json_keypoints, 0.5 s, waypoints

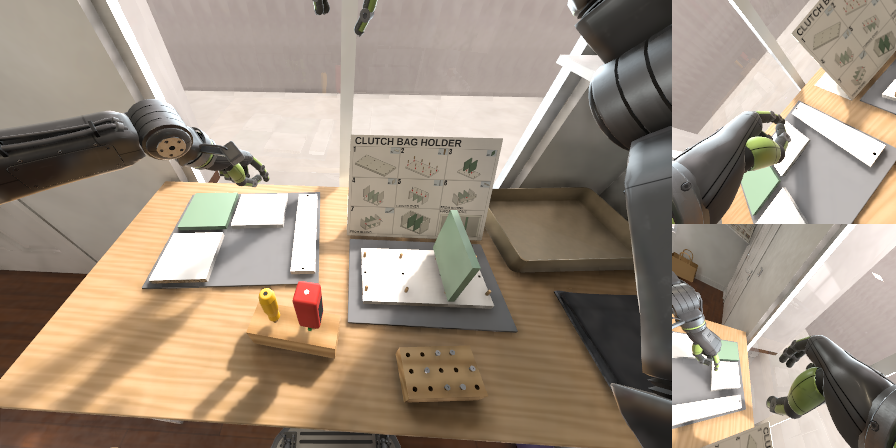R 600 -9 548, 17 23 -96, 52 81 29, 56, tips 15 12 125, 23 82 125, 6 82 125, -10 40 66, -21 39 59. L 540 204 241, 0 1 -100, -94 34 0, 0, tips 33 -78 95, 29 -110 121, 5 -40 64, -10 -37 59, -22 -37 55. Base. Head 0 47. Camera 103 -1 610, 68 0 -74, 0 -100 0
{"right": {"points": [579.6, -36.4, 662.6, 580.4, -39.1, 536.8, 619.4, 21.9, 558.4], "thumb": [15.4, 11.5, 124.6], "index": [23.4, 82.0, 125.1], "middle": [6.4, 82.1, 125.5], "ring": [-9.7, 39.8, 66.4], "little": [-21.4, 39.5, 59.2]}, "left": {"points": [540.3, 203.5, 361.0, 531.0, 207.7, 241.0, 549.8, 200.8, 241.0], "thumb": [32.7, -78.1, 94.5], "index": [28.8, -109.8, 121.5], "middle": [5.4, -39.8, 63.8], "ring": [-9.9, -37.2, 59.1], "little": [-21.8, -37.3, 54.7]}, "base": [0.0, 0.0, 0.000], "head": [0.001, 0.823]}

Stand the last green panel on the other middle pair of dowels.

{"right": {"points": [579.5, -34.4, 662.9, 580.2, -37.4, 537.1, 619.4, 23.8, 558.7], "thumb": [15.5, 11.3, 124.6], "index": [23.4, 82.2, 125.1], "little": [-20.9, 39.6, 58.7]}, "left": {"points": [540.3, 204.6, 361.0, 531.1, 208.7, 241.0, 549.9, 201.9, 241.0], "thumb": [32.6, -78.5, 94.4], "index": [28.5, -110.2, 121.2], "middle": [5.4, -39.9, 63.7], "ring": [-9.5, -37.7, 59.5], "little": [-21.6, -37.3, 54.7]}, "base": [18.6, 129.4, 0.069], "head": [-0.001, 0.822]}
